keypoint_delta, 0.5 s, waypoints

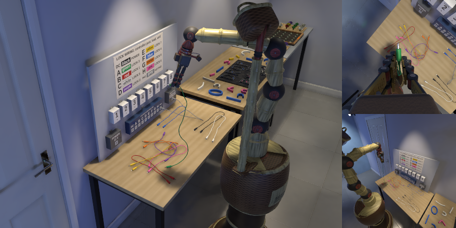R 32 867 1674, -28 96 -6, -19 0 98, 11. Base. Camera 1453, 1 54 84, 100 -1 0

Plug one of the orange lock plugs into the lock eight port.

R579613634508503509509502488 B500500500
